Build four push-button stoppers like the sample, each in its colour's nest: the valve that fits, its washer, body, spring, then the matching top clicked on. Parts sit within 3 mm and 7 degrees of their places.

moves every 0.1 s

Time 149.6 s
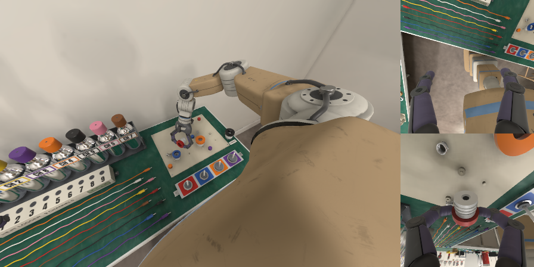C551 R474649350481592465585498447039t500468632i500524631e530556353 L417554240500600500565500576126t500575646i500426647e403484188 E451551

R522499490499481501500
R523499490499481500500
R522499490500481500500
R522500490500481501500
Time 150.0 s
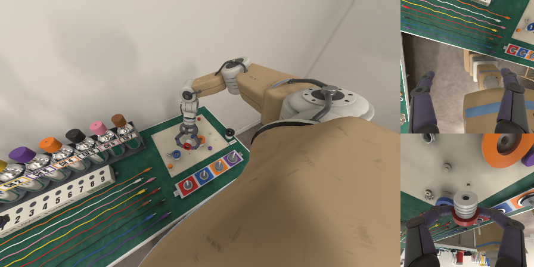C551 R485649345491591460597499476039t500468632i500524631e532554353 L417554240500600500565500576126t500575646i500426647e403484188 E451551

R522502490499481501500
R522504490499481500500
R520507491499481500500
R515512493499482500500
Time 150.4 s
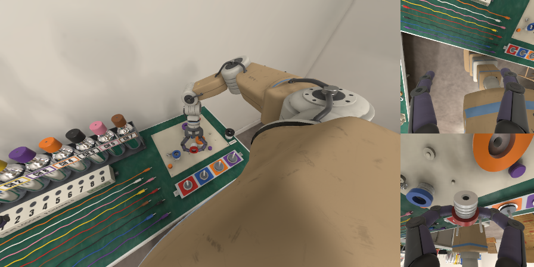C551 R494652342502591458600500504039t500468632i500524631e532554353 L417554240500600500565500576126t500575646i500426647e403484188 E451551

R512517494499482500500
R507516496500488500500
R503514497501494500500
R501510498
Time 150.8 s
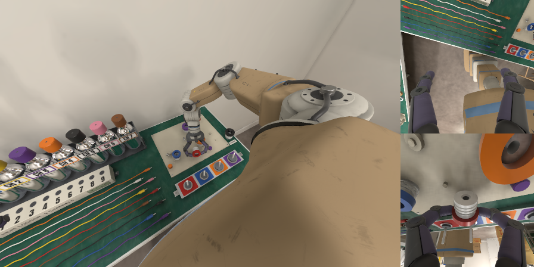C551 R496659341508591458598500519039t500468632i500524631e527557351 L417554240500600500565500576126t500575646i500426647e403484188 E451551

R500508499
R500505499
R500502499
hold
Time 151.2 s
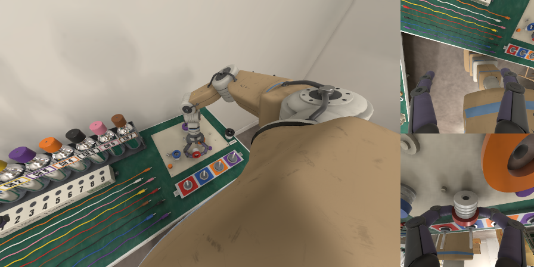C551 R496662341508591459598500519039t500468632i500524631e525559350 L417554240500600500565500576126t500575646i500426647e403484188 E451551

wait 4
R500499498
hold
hold
hold
R500499499t500504498i500493498
R500500499t500499500i500499500
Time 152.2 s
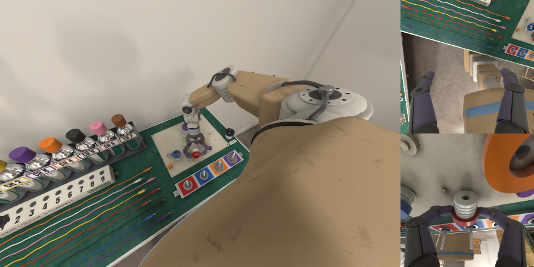C551 R496662341508591459598500519040t500468632i500524631e525560350 L417554240500600500565500576126t500575646i500426647e403484188 E451551

R500500498t500498503i500502500
Rt500496507i500504500
R501499498502499501500t500492511i500514506
R501499499505499501500t500493509i500514507
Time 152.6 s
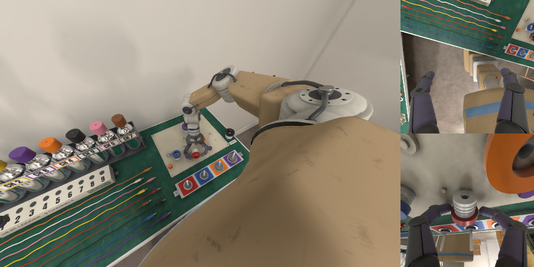C551 R496663341508591460598500520055t500461641i500533635e525560350 L417554240500600500565500576126t500575646i500426647e403484188 E451551

R501498499511500502500t500500501i500509506
R501499499516500503500t500498497
R500499499519500504500t500496496
R499498499519500504500t500499495i500499500
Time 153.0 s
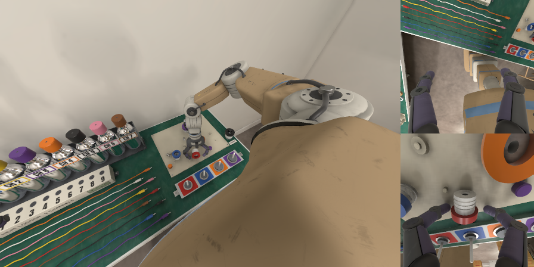C551 R496663341504598479598500520062t500460640i500539639e533557353 L417554240500600500565500576126t500575646i500426647e403485188 E451551

R499497499519500504500t500501498
R500497499518500504500
R500497499518500504500
R500498499519500504500
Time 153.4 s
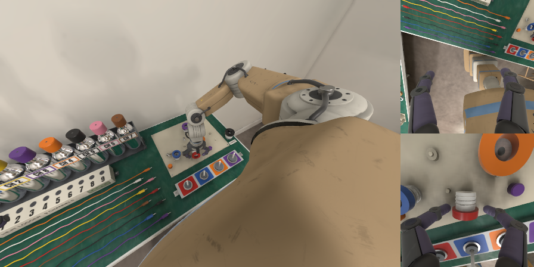C551 R495662342498600509598500520060t500461638i500538639e535557353 L417554240500600500565500576126t500575646i500426647e403484188 E451551

R500498499519500503500
R500498499518500503500
R500498499519500504500e480511492
R500498499519500504500
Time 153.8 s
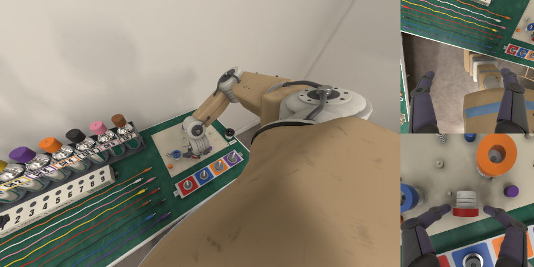C551 R495662343493593535598500519060t500461638i500538639e530561351 L417554240500600500565500576126t500575646i500426647e403485188 E451551

R500498499519500503500
R500498499519500503500
R500499498517500503500e467524476
R500502492513500503500e448511468
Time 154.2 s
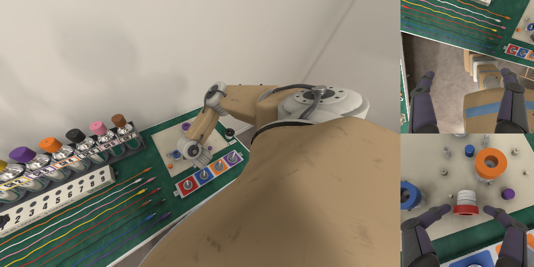C551 R495662343489582556598500520060t500461638i500538639e518570344 L417554240500600500565500576126t500575646i500426647e403484188 E451551

R500499497512500502500e433496458
R498495505511501502500e447492464
R499495505507501501500e472496477
Re488499489
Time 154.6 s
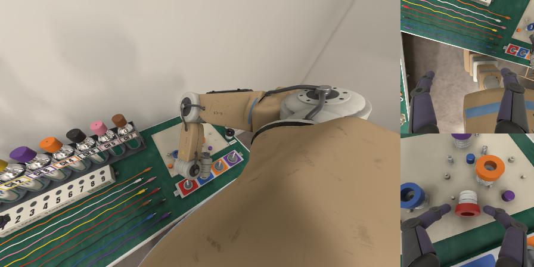C551 R494661343486575565598501520060t500461638i500538639e498569331 L417554241500600500565500576126t500575646i500426647e404485188 E451551

hold
hold
hold
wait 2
R501499500
